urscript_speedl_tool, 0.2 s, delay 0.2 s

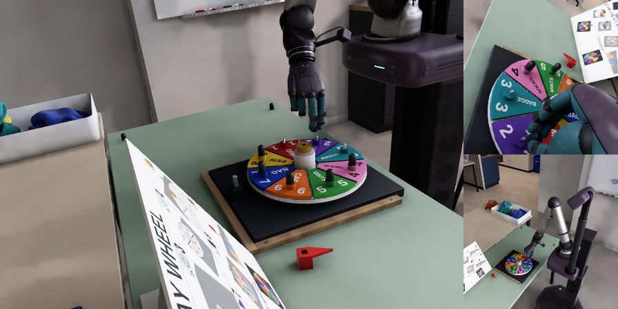R 147 345 802, 0 100 0, -2 0 -100, 7, tips 15 36 124, 24 56 125, 7 58 125, -10 42 56, -22 42 51. Base. Camera 448, -6 45 89, 99 12 0

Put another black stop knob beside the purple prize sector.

speedl(in_tool([0.003, 0.002, 0.004, 0.00, 0.00, 0.00]), a=5)
rq_move(255)
set_thumb([0.000, 0.000, 0.000])
set_index([0.000, 0.000, 0.000])
set_middle([0.000, 0.000, 0.000])
set_ring([0.000, 0.000, 0.000])
set_little([0.000, 0.000, 0.000])
set_base([0.000, 0.000, 0.00])
